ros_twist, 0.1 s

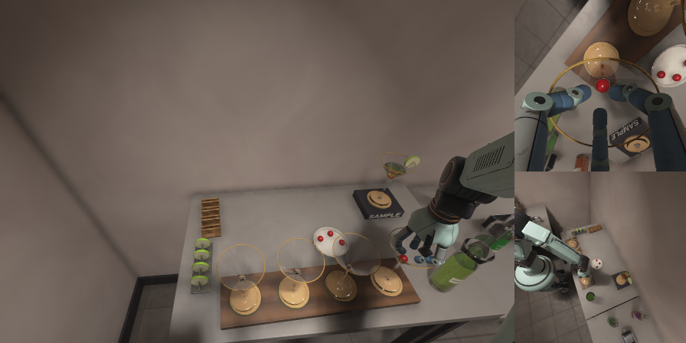R 338 -217 201, -1 0 -100, 96 27 -1, 25, tips 0 -21 146, 18 10 146, -18 10 146. Base. Camera 53 204 751, 75 -6 -66, -8 -100 0

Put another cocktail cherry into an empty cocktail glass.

twist: {linear: {x: 0.000, y: 0.000, z: 0.090}, angular: {x: 0.00, y: 0.00, z: 0.00}}
gripper: {position: 0.025}
thumb: {thumb_x: 0.000, thumb_y: 0.000, thumb_z: 0.000}
index: {index_x: 0.000, index_y: 0.000, index_z: 0.000}
middle: {middle_x: 0.000, middle_y: 0.000, middle_z: 0.000}
cmd_vel: {linear: {x: 0.000, y: 0.000}, angular: {z: 0.00}}
